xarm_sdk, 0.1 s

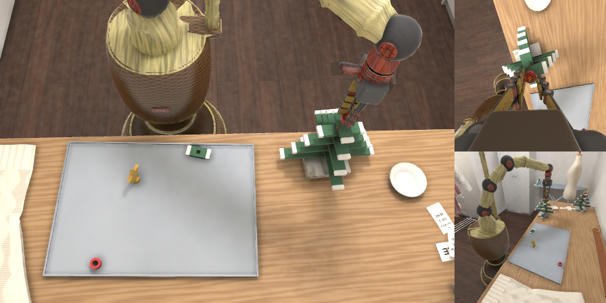R 468 524 251, 1 -1 -100, 98 -17 1, 25. Base. Camera 954 174 1080, -43 5 -90, 3 100 4
arm.set_servo_cartesian([468.1, 524.2, 251.4, 179.5, 0.4, 79.9])
arm.set_gripper_position(161)
base.move(0.0, 0.0, 0.0)

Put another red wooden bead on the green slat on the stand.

arm.set_servo_cartesian([468.9, 524.3, 239.4, 179.4, 0.4, 79.9])
arm.set_gripper_position(0)
